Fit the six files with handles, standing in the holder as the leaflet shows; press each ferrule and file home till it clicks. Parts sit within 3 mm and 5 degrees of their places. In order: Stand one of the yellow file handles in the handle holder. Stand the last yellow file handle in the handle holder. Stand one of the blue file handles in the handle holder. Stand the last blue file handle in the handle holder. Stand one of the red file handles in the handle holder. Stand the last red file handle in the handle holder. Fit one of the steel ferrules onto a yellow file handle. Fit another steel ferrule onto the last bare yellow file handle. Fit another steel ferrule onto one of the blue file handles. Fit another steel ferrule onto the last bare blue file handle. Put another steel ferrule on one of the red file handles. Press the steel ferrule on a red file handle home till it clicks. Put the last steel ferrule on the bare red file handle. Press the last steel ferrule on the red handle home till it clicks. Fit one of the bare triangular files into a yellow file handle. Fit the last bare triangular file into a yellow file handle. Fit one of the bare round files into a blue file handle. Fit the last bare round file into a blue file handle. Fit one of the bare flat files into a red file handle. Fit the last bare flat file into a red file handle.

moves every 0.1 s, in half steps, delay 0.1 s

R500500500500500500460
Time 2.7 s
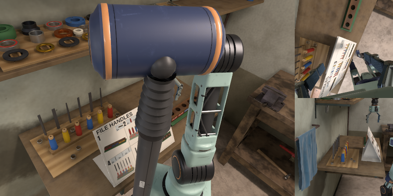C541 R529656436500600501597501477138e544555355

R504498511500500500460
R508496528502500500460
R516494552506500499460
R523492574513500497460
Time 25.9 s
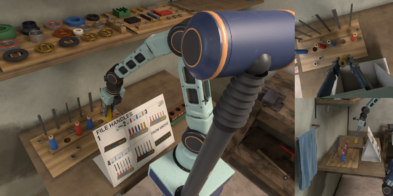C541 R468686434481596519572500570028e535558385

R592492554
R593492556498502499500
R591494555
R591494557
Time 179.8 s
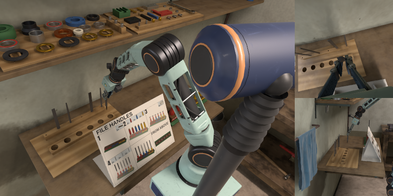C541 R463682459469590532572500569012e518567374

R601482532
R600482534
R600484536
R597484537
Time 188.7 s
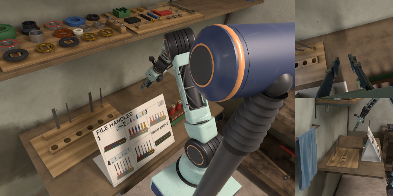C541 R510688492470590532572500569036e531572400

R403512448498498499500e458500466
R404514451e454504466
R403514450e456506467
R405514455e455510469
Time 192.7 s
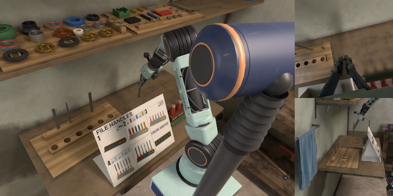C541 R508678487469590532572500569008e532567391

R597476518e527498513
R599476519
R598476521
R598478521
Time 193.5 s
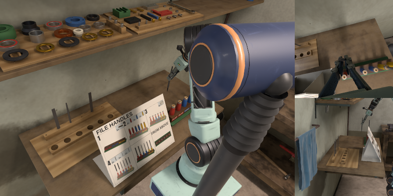C541 R552668496469590532572500569008e547567399

R600484521e530520537
R603488520
R599496519
R593510517
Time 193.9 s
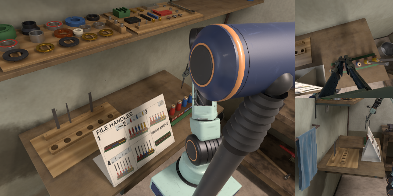C541 R574665501470590532572500569008e554571407

R582524513
R554536509
R526542504
R508530502
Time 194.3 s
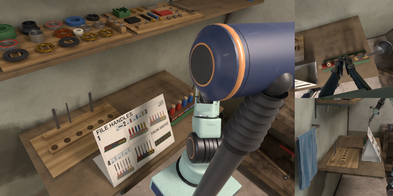C541 R591669504469590532572501569008e563577415

R500514500
hold
hold
hold
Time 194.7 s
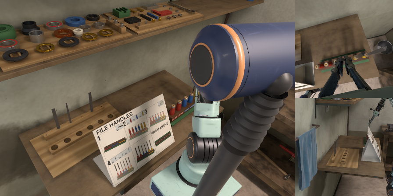C541 R592674504470590532573500569008e564578416

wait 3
R499506502
R499512502
R499514502
R500516500
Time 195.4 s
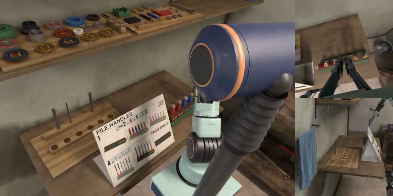C541 R592675504470590532573500569008e564579417

R500520500e494510511
R500524500
R498528499
R500528500
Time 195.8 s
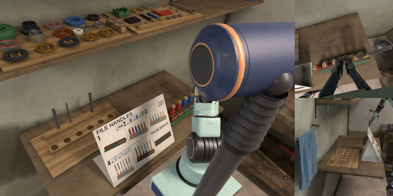C541 R592679504470590532573500569008e563581419

R502524501
R500520500
R498514499
R500512500
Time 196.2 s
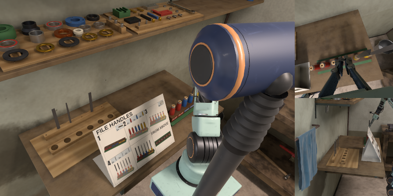C541 R592685505470590532573500569008e564582421

R500516500
R498520499
R498520499
hold
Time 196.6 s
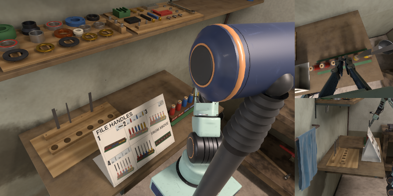C541 R592685504470589533573499569008e564583421

R500512500
R501502498
R501494498
R501488498
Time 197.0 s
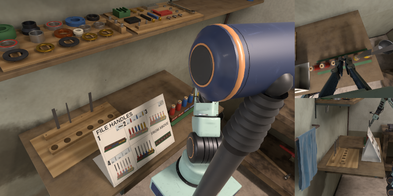C541 R592685504470590533573500569008e564582421

R500486500
hold
R500496500
hold
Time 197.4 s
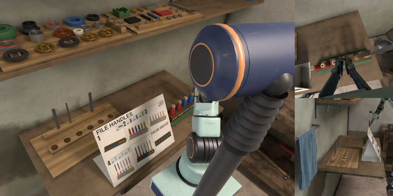C541 R592683504470590532573500569008e564582420

hold
hold
R500506500
R500510500
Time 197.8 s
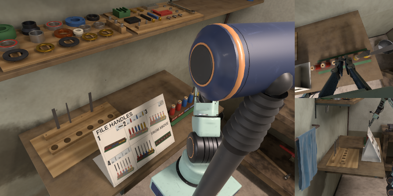C541 R592683504470590532573500569008e564582420

R500508500
R501504498500500500528
hold
hold
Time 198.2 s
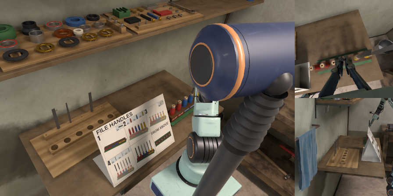C541 R592685504470590532572500569010e564582420

hold
hold
hold
R499498504
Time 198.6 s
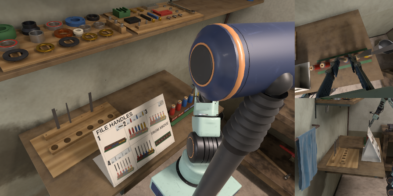C541 R592685504470590532573500569036e564582420

R490490518
R475480532
R452470544
R432466543
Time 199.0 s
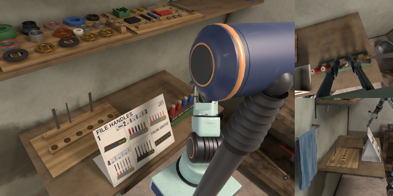C541 R588681509470590532573500569036e563583421

R411474522e451492489
R398486497e441480475
R396496477
R398500465
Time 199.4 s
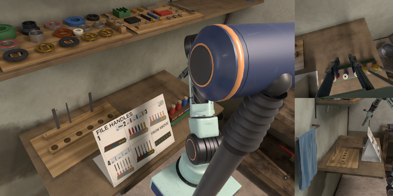C541 R568677512470590532573500569036e553581419

R400506458
R403508454
R402510452
R406510451e461478456
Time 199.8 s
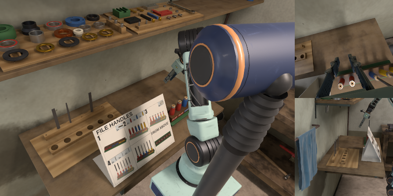C541 R546678503470590533573499569036e544573408

R403512448e461482456
R404512446
R408512447
R406512445
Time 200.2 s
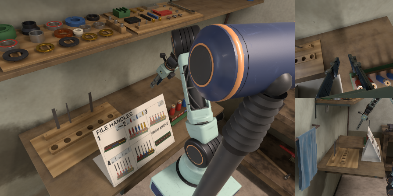C541 R525681491470590533573500569036e536569398

R408512446498498499500
R406512445
R406514445e468496462
R407512443e466498462
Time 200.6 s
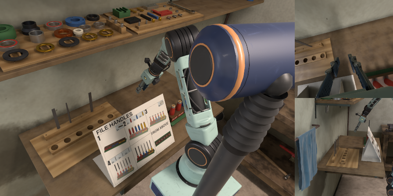C541 R504683479470590532572500569036e531566389

R408512441e470498463
R411512444e471502466
R411512444e465506464
R409512444e463508463
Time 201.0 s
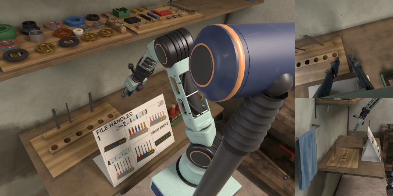C541 R484686466470590532572500569036e524566380

R408510441e460510462
R409512442e458514459
R411512444e456518459
R409512444e453522456
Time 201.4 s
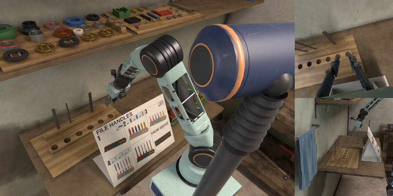C541 R463689453470590532572500569036e515568371

R410512446e453526456
R408512447e452532453
R406514451
R403518456502498501500
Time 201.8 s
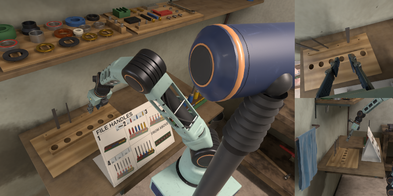C541 R443692441470590531572500569036e504575361

R401524468
R405528482
R424528501
R447526515
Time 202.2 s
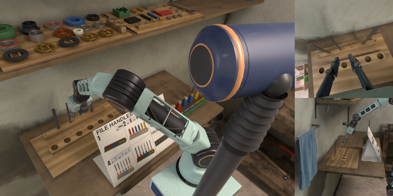C541 R421697434470590532572499570036e492587354

R474516517499500502500
R491506510
hold
hold
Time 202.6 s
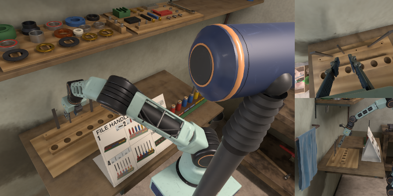C541 R416700437470590531572500570036e487594357

R487512515
R472522529e477538518
R469526532
R473518525500500500464
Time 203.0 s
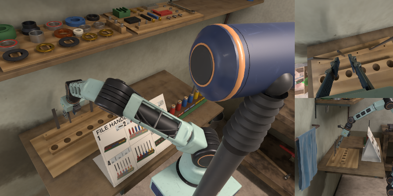C541 R412703441470590531572500570036e484598359

R487508515
R496504507
hold
hold
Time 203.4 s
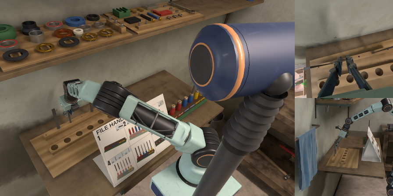C541 R409705443470590531572500569010e482603362

hold
hold
hold
R500476500
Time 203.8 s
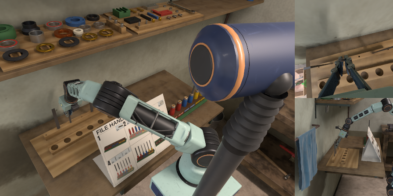C541 R409705443470590531572500570008e482602362

R502452501
R510434503
R521434507
R550442514
